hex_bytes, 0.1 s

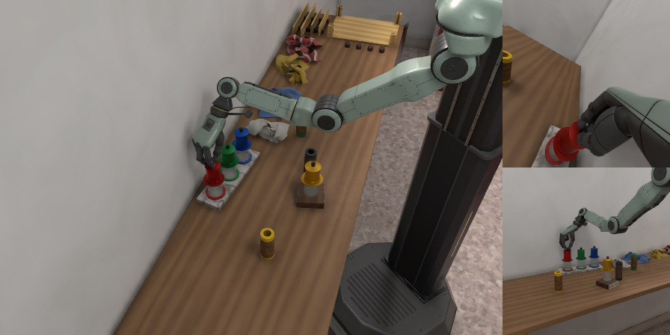R -167 1146 1198, -1 100 -2, -64 -3 -77, 5, tips 20 43 148, 31 66 150, 8 66 150, -13 52 68. Base. Camera 2180, -2 70 71, 100 3 0

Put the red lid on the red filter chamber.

7FF7FF81D800800800FFF800800800800800800800800800800800800800800800
